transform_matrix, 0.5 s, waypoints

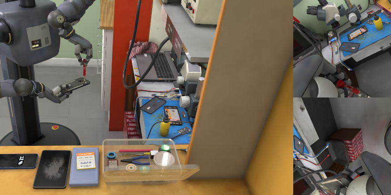R 390 -48 912, 8 99 15, 18 14 -97, 2, tips 15 37 124, 21 53 125, 4 53 126, -11 51 120, -27 49 109. L 410 20 1033, 5 -2 -100, -59 -81 -1, 0, tips 15 -40 124, 26 -55 127, 6 -51 124, -10 -42 59, -21 -41 53. Camera 1371 -853 1711, -47 69 -55, 78 61 10
right matrix: 0.980 0.184 0.076 0.390 -0.102 0.137 0.985 -0.048 0.170 -0.973 0.153 0.912; gripper: 0.002; thumb: 0.015 0.037 0.124; index: 0.021 0.053 0.125; middle: 0.004 0.053 0.126; ring: -0.011 0.051 0.120; little: -0.027 0.049 0.109
left matrix: 0.805 -0.592 0.048 0.410 -0.591 -0.806 -0.021 0.020 0.051 -0.011 -0.999 1.033; gripper: 0.000; thumb: 0.015 -0.040 0.124; index: 0.026 -0.055 0.127; middle: 0.006 -0.051 0.124; ring: -0.010 -0.042 0.059; little: -0.021 -0.041 0.053

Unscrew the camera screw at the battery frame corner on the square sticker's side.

right matrix: 0.980 0.184 0.076 0.391 -0.102 0.137 0.985 -0.047 0.171 -0.973 0.153 0.912; gripper: 0.000; thumb: 0.016 0.065 0.112; index: 0.019 0.032 0.115; middle: 0.004 0.048 0.124; ring: -0.011 0.046 0.119
left matrix: 0.010 -0.997 0.078 0.409 -0.998 -0.014 -0.062 0.023 0.062 -0.077 -0.995 1.033; thumb: 0.015 -0.047 0.122; index: 0.023 -0.047 0.125; middle: 0.006 -0.049 0.124; ring: -0.010 -0.042 0.058
